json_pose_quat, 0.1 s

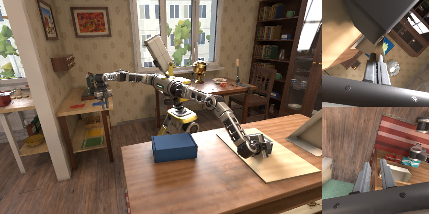R 528 -50 191, 0 0 -100, -96 -29 0, 20. L -115 744 106, -96 -13 -23, -14 -50 85, 1. Base. Camera 725 1210 636, -42 -83 -36, -88 46 -4
{"right": {"position": [0.528, -0.050, 0.191], "rotation": [0.000, -0.803, 0.597, 0.001], "gripper": 0.020}, "left": {"position": [-0.115, 0.744, 0.106], "rotation": [0.350, 0.700, -0.355, -0.510], "gripper": 0.001}, "base": [0.000, 0.000, 0.000]}

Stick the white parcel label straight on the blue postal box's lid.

{"right": {"position": [0.528, -0.049, 0.191], "rotation": [0.000, -0.803, 0.597, 0.000]}, "left": {"position": [-0.114, 0.748, 0.118], "rotation": [0.345, 0.706, -0.358, -0.505], "gripper": 0.000}}
